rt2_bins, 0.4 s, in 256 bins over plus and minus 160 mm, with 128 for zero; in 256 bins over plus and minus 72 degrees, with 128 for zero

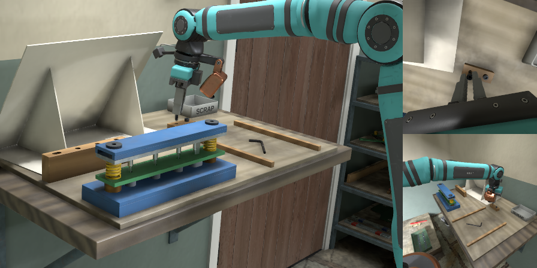R 741 304 73, 7 10 -99, 81 -58 0, 12. Base. Camera -734 896 493, 87 -39 -29, -39 -92 7

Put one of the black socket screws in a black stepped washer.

0 128 128 173 128 128 128 254 128 128 128
